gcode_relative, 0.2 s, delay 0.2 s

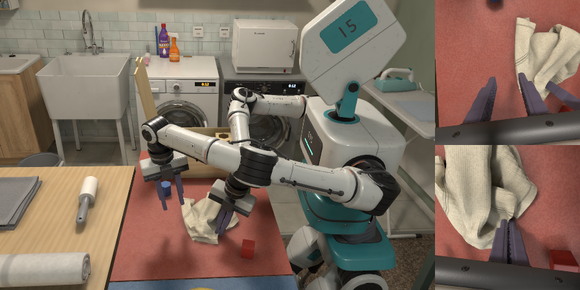R 411 110 16, 21 -7 -97, -90 38 -23, 3. L 559 83 100, -13 -5 -99, -93 -33 14, 42. Base. Camera 446 893 773, -2 -87 -50, -100 0 3

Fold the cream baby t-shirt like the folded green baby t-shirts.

T1 G91 G1 X-2.7 Y0.8 Z4.4 A-1.5 B-6.1 C1.5 S0.3
T2 G91 G1 X-12.7 Y-3.4 Z-12.9
